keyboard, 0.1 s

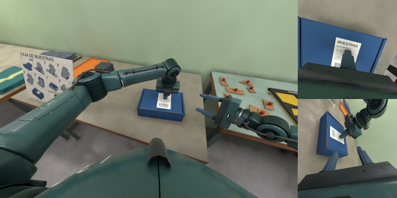R 233 329 293, -64 26 72, 6 -92 39, 60. L 96 406 409, 3 98 20, 99 0 -16, 0. Base. Head 4 46. Camera 496, 0 72 69, 100 0 0

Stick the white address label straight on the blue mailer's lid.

L> a2 r4 s8
